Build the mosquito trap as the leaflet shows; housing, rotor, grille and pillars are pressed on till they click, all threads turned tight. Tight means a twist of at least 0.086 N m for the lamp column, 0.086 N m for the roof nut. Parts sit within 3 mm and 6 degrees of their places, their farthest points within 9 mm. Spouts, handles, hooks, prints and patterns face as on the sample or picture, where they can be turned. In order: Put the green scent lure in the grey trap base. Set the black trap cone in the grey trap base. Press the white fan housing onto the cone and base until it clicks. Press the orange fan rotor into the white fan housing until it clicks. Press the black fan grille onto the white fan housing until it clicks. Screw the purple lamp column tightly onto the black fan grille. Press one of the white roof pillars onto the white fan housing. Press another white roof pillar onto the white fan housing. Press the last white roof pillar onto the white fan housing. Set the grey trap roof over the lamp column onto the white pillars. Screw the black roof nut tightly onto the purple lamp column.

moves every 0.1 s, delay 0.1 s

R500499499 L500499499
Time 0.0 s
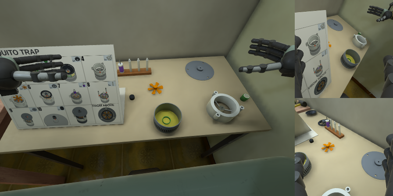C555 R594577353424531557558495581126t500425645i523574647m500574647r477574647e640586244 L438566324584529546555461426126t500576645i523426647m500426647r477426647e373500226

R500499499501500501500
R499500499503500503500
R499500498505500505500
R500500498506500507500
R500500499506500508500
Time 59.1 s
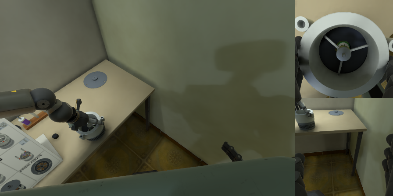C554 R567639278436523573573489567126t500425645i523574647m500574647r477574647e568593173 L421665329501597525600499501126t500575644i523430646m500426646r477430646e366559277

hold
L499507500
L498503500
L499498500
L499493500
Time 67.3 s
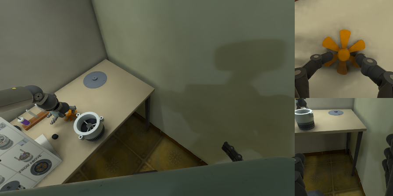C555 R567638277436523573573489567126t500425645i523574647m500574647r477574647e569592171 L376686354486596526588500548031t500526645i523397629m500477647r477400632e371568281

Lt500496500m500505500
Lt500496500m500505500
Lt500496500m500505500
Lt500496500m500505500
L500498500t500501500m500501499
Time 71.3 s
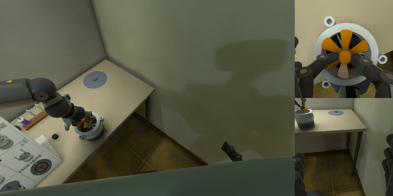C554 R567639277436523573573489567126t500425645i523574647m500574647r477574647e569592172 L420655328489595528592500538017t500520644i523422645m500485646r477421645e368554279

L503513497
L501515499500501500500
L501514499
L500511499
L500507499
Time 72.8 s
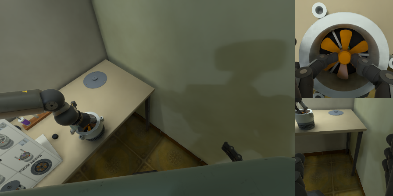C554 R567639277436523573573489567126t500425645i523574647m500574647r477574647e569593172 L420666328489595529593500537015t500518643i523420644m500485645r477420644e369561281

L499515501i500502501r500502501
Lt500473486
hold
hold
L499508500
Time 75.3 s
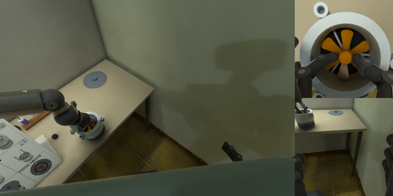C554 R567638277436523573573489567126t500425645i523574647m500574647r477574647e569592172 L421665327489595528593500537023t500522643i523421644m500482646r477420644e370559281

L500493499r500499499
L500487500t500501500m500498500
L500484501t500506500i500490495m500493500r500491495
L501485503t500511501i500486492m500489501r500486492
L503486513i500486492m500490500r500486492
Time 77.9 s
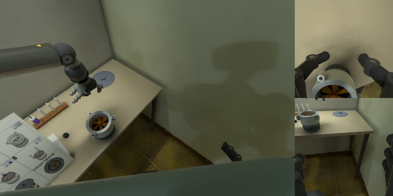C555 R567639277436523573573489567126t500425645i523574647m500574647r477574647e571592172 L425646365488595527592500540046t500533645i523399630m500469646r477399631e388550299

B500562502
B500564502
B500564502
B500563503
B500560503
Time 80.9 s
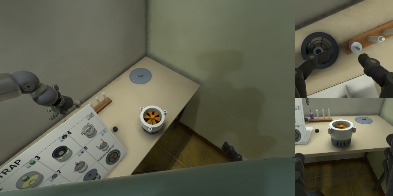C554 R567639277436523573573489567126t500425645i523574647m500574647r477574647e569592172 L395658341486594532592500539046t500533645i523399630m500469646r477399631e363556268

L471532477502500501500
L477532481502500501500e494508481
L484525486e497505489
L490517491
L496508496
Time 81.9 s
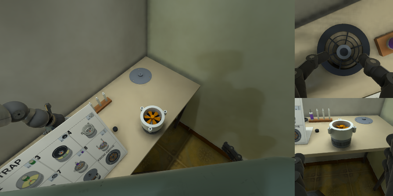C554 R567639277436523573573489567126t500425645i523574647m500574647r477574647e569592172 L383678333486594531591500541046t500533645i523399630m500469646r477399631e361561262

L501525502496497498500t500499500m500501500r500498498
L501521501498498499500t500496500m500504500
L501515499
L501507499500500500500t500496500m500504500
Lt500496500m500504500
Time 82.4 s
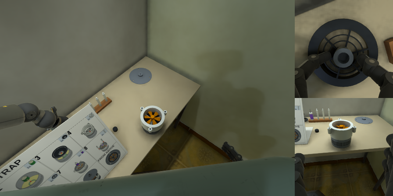C554 R567639277436523573573489567126t500425645i523574647m500574647r477574647e569592172 L383688333487595527590500544040t500530645i523399630m500473646r477400631e364566268

Lt500496500m500504500
Lt500496500m500504500
Lt500496500m500504500
Lt500496500m500504500
L501494499t500496500m500504500
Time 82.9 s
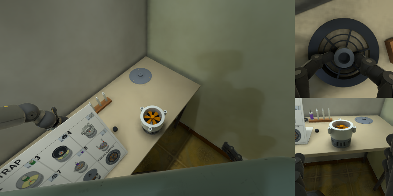C554 R567639277436523573573489567126t500425645i523574647m500574647r477574647e569592172 L383688333487595527590500544030t500525645i523399630m500477646r477400631e364566268

L501488499t500498499i500499499m500504499r500498498
L501483500t500494498i500501501m500510497r500501500
L501481500t500491497i500505504m500516494r500504503
L501481499t500490497i500507506r500506505
L500485499t500489497i500507506m500516495r500505504
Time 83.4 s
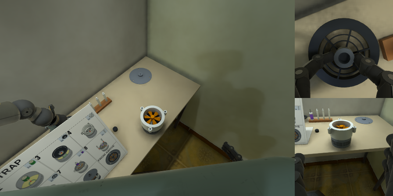C554 R567639277436523573573489567126t500425645i523574647m500574647r477574647e569592172 L383680333487595527590500544027t500524644i523403634m500479646r477406637e362562264

L501492500i500506505m500515495r500504502
L501497500i500506504r500503502
hold
Lr500505503
L501497499i500504502r500504503
L502491501i500505503
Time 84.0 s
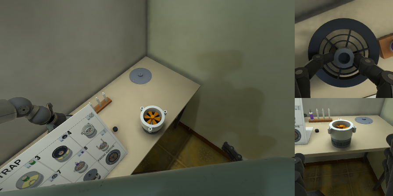C554 R567639277436523573573489567126t500425645i523574647m500574647r477574647e569592172 L383678333487595527590500544027t500524645i523411640m500479646r477412641e362562264

L503483504
L506471507i500505503r500498499e499487501
L509461510500501500500
L514455513500502500500
L518454514499502500500
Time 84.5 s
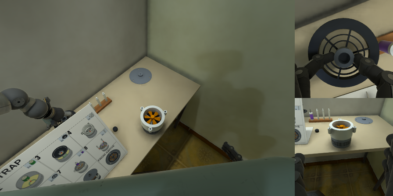C554 R567638277436523573573489567126t500425645i523574647m500574647r477574647e569592172 L387661338488595527591500542027t500524645i523418644m500479646r477413641e361555264

L523455516499503500500
L528458518500504500500
L534464519500505500500
L538470519500505500500e515486530
L542475519500506500500e520485535
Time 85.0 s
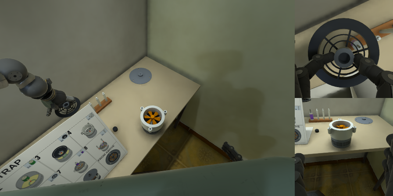C554 R567639277436523573573489567126t500425645i523574647m500574647r477574647e569592172 L400642346490596528593500536027t500524645i523418644m500479646r477412641e366548275

L544480519500507501500
L547485518500508500500
L549488516500509500500
L549492513500510500500
L551494510500512500500
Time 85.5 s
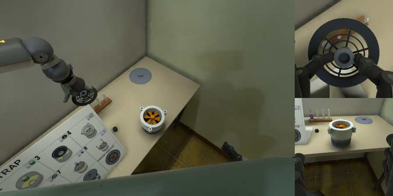C555 R567639277436523573573489567126t500425645i523574647m500574647r477574647e569592171 L425633357493595529598500522027t500524645i523418644m500479646r477412641e379543292

L551497504500512499500
L552499500500513499500e528496524
L551502495500514500500
L550504491500514500500
L549508487500515499500
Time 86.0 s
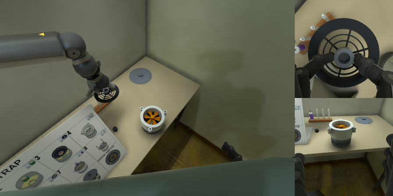C555 R567639277436523573573489567126t500425645i523574647m500574647r477574647e569592171 L453633358500596529600500498027t500524645i523418644m500479646r477412641e393543305

L547511485500515499500
L546515482500515500500
L545517482501515500500
L545520482500515499500
L542521483500514499500
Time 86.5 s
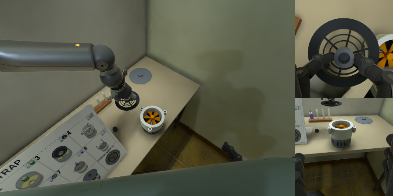C555 R567639277436523573573489567126t500425645i523574647m500574647r477574647e569592171 L481643349510596528594500467027t500524645i523418644m500479646r477412641e408549314

L540521483500512500500
L535519486500509500500
L527516489500507499500
L517511493501504499500
L508505496
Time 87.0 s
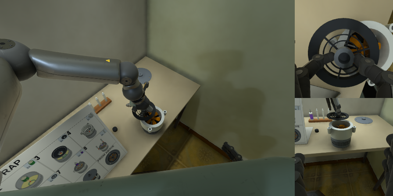C555 R567639277436523573573489567126t500425645i523574647m500574647r477574647e568592171 L498653343514596526588500452027t500524645i523418644m500479646r477412641e420556318

L501500497500501500500
hold
L499499499
L501499499t500486496i500499499m500520493r500498498
L506499496t500477490i500498499m500534484r500497498
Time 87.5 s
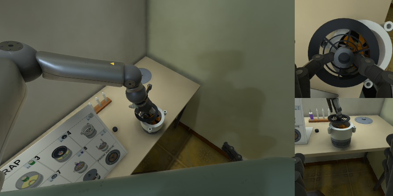C555 R567639277436523573573489567126t500425645i523574647m500574647r477574647e569592171 L499653342514596526587500451027t500523645i523418644m500479646r477412641e422556319

L512500492500501500500t500469485i500499499m500544474
L516501490501502500500t500469484i500501500m500544473r500497498
L517503490501502500500m500545473r500499499
L511506493t500469485i500503501
L504508497i500504502
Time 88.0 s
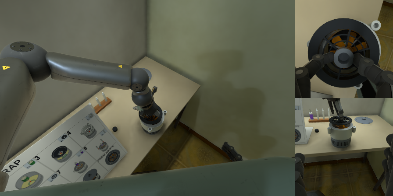C555 R567639277436523573573489567126t500425645i523574647m500574647r477574647e568592171 L506654339515595526586500449025t500522644i523419643m500479646r477412641e428558320

L500508499
L499508499
L499509499
L499509500
L499513500
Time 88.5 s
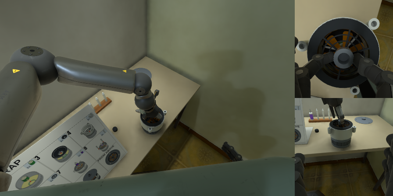C554 R567639277436523573573489567126t500425645i523574647m500574647r477574647e569592172 L507658339515595526586501449025t500522644i523422645m500479645r477415643e429561320

L499516501
hold
hold
hold
L498508501
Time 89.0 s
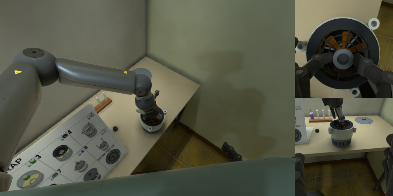C554 R567639278436523573573489567126t500425645i523574647m500574647r477574647e569593173 L508659340515595527586501449025t500521643i523422645m500479645r477415643e430561321

L497502500
L498497500
L498493500
L498493499
hold
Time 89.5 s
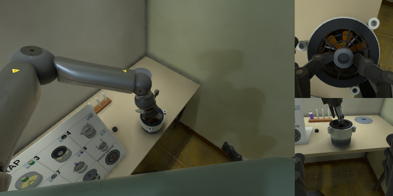C555 R567639277436523573573489567126t500425645i523574647m500574647r477574647e568592171 L507657338515596526586501449025t500522644i523422645m500479646r477415643e429560319

hold
hold
hold
hold
hold
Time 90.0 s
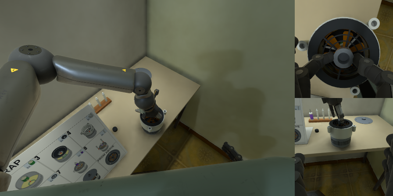C555 R567639277436523573573489567126t500425645i523574647m500574647r477574647e568592171 L507657338515595526586500449025t500522644i523422645m500479646r477415643e429560320

L499498499
hold
hold
hold
hold
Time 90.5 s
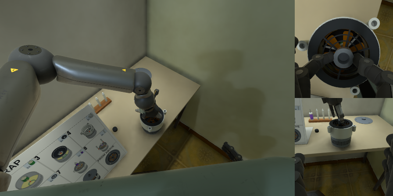C555 R567639277436523573573489567126t500425645i523574647m500574647r477574647e568592171 L507657339515595526586500449025t500522644i523422645m500479646r477415643e429560320

hold
L499501499
L499503499t500476490m500536482r500497498e503499500
L499502498t500492498m500514496r500499499
Lt500501500m500500501r500499500
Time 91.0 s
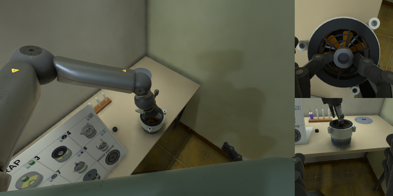C555 R567639277436523573573489567126t500425645i523574647m500574647r477574647e568592171 L507658339515595526586501449026t500522644i523422645m500479646r477416643e429559320

hold
Lm500499500r500498499
Lt500499499m500499499
L499499499t500501499i500497499m500496499r500497498
L499499499t500505500i500490495m500493500r500493495
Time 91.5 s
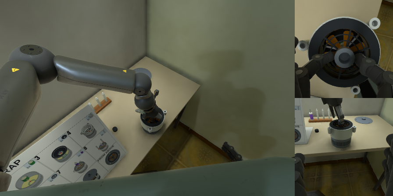C555 R567639277436523573573489567126t500425645i523574647m500574647r477574647e568592171 L507658339515595526586500449031t500526644i523422645m500477646r477414642e429559320

L499498499t500506500i500486492
L499491499t500506500i500483489r500488491
L499482499t500503500i500485489r500490493
L499471499500497500500i500489492
L500463498499494501500i500493494r500489491
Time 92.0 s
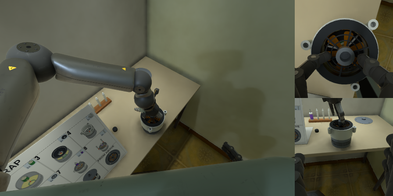C555 R567639277436523573573489567126t500425645i523574647m500574647r477574647e568592171 L507653339514595526587501450043t500532644i523403634m500471646r477407637e429555320

L498454499499490501500r500493494
L496449500498487501500r500496496e507453498
L491448501498484501500i500497497r500497497e508440494
L487448501498482501500i500496496r500498498e504440489
L479451501497481501500i500496496e497441483
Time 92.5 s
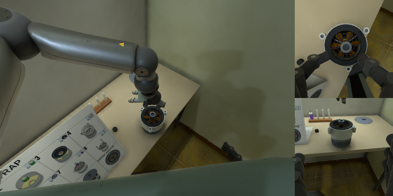C555 R567639277436523573573489567126t500425645i523574647m500574647r477574647e568593171 L504627339507596526596500472043t500532644i523401632m500471646r477399630e431530318

L471456503497480501500e489449480
L463461505497479500500e482459479
L457469505497478500500e477469480
L453474506497477500500e473478481
L451480505496476500500e474481480
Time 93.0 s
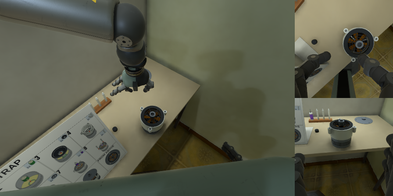C554 R567639277436523573573489567126t500425645i523574647m500574647r477574647e568593172 L486606341497598522599500512043t500532644i523401633m500471646r477398629e420509307

L450486506496476500500e473487482
L448489506497475500500i500496496e471493484
L448494506497475499500e474493482
L447498506497475499500e474496483
L447501506498474498500e472504486
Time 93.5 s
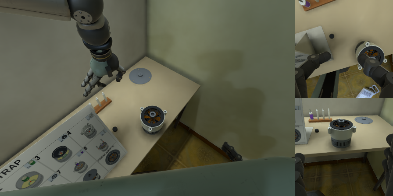C555 R567639277436523573573489567126t500425645i523574647m500574647r477574647e569592171 L458600345491599513583500555043t500532644i523402633m500471646r477398629e405504297

L447505506498474498500i500496496
L447509506498475498500
L449513506498476498500
L451519505499476498500
L453524505499476498500i500496496
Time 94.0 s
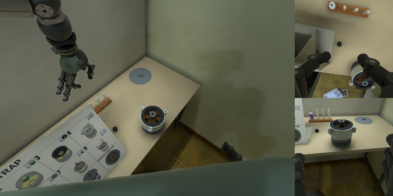C555 R567639277436523573573489567126t500425645i523574647m500574647r477574647e569592171 L430605348492600504548500588043t500532644i523402633m500471646r477398629e390512291

L459530504499477498500
L464535503499478498500
L471541503500480498500
L478545502501481498500i500496496
L485549500501482498500e490535504
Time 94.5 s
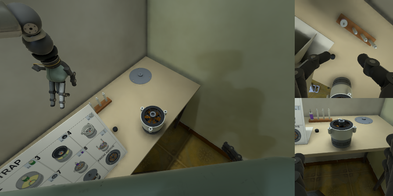C555 R567639277436523573573489567126t500425645i523574647m500574647r477574647e569592171 L409628351497600500505500600043t500532644i523402633m500471646r477398629e381527290

L491550500501483498500e492539505
L495548499501485499500
L498544499500488499500i500496496
L500533499501492499500
L501522499501495499500
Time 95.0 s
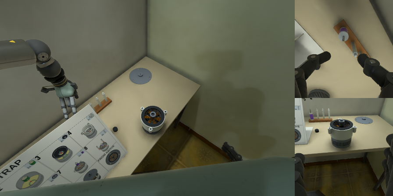C555 R567639277436523573573489567126t500425645i523574647m500574647r477574647e569592171 L406651351500600499480501598043t500532644i523402634m500471646r477398629e380544293

L501509499
L501502499i500496496
hold
hold
L500506498
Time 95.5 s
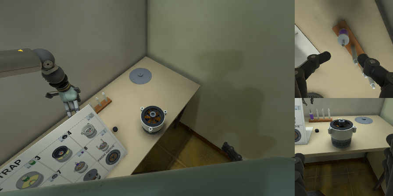C555 R567639277436523573573489567126t500425645i523574647m500574647r477574647e569592172 L406655351500600500477500597043t500532644i523403634m500471646r477398629e379546294

L499514497i500496497
L499520497
L499520498
L499518499i500496496
L500516499
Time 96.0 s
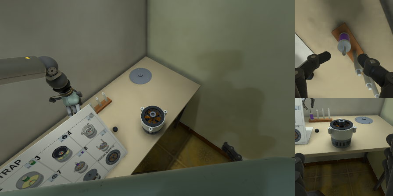C555 R567639277436523573573489567126t500425645i523574647m500574647r477574647e569592171 L405665350500600500477500597043t500532644i523400632m500471646r477398629e380551295

L501515499i500496497
L501515499m500501500e502513501
L501514499t500496500i500497497m500505500e501515500
L500512499e502511502
L500507499
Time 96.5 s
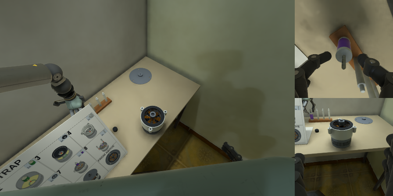C555 R567639277436523573573489567126t500425645i523574647m500574647r477574647e569592171 L405674350500600500478500597037t500529644i523398629m500475646r477398629e382557296

Lt500496500m500504500
Lm500504500
Lt500496500m500504500
Lm500504500
L501498499t500497500m500504500
L501493499t500497500m500504500
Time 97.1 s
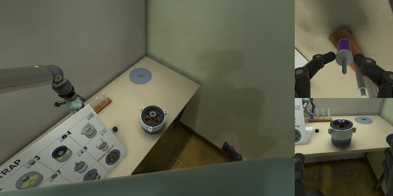C555 R567639277436523573573489567126t500425645i523574647m500574647r477574647e569592171 L405674350500600500478500597027t500525644i523398629m500480646r477398629e382557296

L500488499t500501501m500501500
L500484499t500497500i500501501m500506498r500501501
L501482499t500493498i500505505m500512495r500506505
L501482500t500489497i500506505m500516494
L501484500500500501500i500506505m500514495r500506505
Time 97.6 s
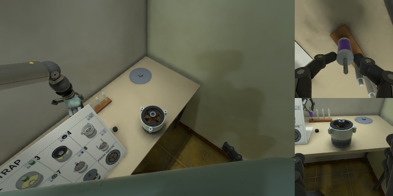C555 R567639277436523573573489567126t500425645i523574647m500574647r477574647e569592171 L405667350500600500478500597024t500524645i523400631m500482646r477400632e380553294

L500491499t500489496i500506505m500514495r500506505
Li500506505r500507505
Li500507505r500507505
L501499499t500490497m500515495r500507504
L501498499r500507504
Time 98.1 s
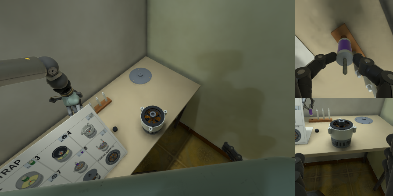C555 R567639277436523573573489567126t500425645i523574647m500574647r477574647e569592171 L405664350499600500478500597023t500523644i523409639m500482646r477410639e380552294

L501491499500499500500i500503502r500507504
L501481499500497500500i500504502r500507504
L501468499500494500500
L501456499500491500500
L502450499500488500500i500504502r500502501e494477491
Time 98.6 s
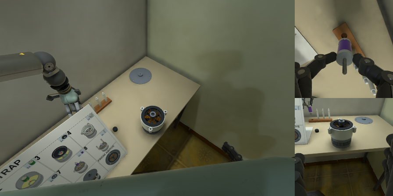C555 R567639277436523573573489567126t500425645i523574647m500574647r477574647e569592171 L405651350500600500469500595023t500523644i523415642m500482646r477419644e377546291

L503446499500486500500e496476492
L504445499500485500500i500504502e500471494
L506445499500484500500e504465495
L509447499499483500500e508462496
L512447498499481500500i500503501r500501500e511462497
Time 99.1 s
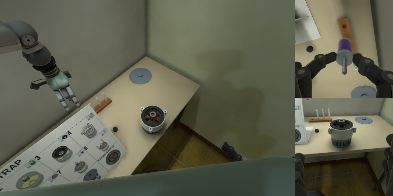C555 R567639277436523573573489567126t500425645i523574647m500574647r477574647e569593171 L407625350500600501446499584023t500523644i523419644m500482646r477420645e378529287

L517449497499481501500e512464496
L522450497500480500500e516463497
L528454496500480500500r500501500e521461498
L533458495500479500500e524463499
L540465494499478500500e525471502
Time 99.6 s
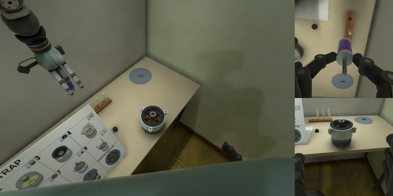C554 R567639277436523573573489567126t500425645i523574647m500574647r477574647e569592172 L420596349500600500416500555023t500523644i523422645m500482646r477422645e387509285

L546472494500478500500e525479506
L550482494500478500500e526481508
L552489493500478500500e527486511
L553497492500478500500e525495516
L553504492500478499500e524502519
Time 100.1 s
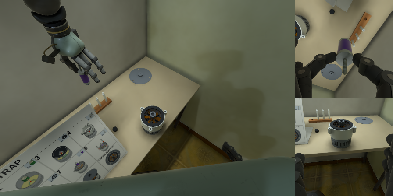C554 R567639277436523573573489567126t500425645i523574647m500574647r477574647e569592172 L445587346499600500402499520023t500523644i523422645m500482646r477422645e401500291

L551510493500478499500e524506521
L550515493500478500500e526509523
L548520493500479500500e527512523
L547525493500480499500e528516523
L544528493500480499500e528519523
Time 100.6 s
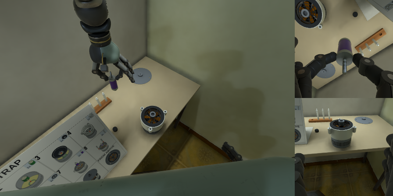C555 R567639277436523573573489567126t500425645i523574647m500574647r477574647e569593171 L472596343499600500402499480023t500523644i523422645m500482646r477422645e416506303

L541531493501481499500e528521522
L539535493501482499500
L536537494500483500500
L533540495500484500500
L531541495501486499500
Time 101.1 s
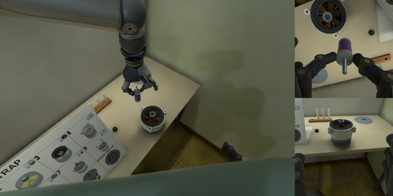C555 R567639277436523573573489567126t500425645i523574647m500574647r477574647e568592171 L494615340499600499415499448023t500523644i523422645m500482646r477422645e432520315

L528541495501488499500e527528512
L524537495500490500500
L517528496500493500500
L510519497501496499500
L504509498501498499500
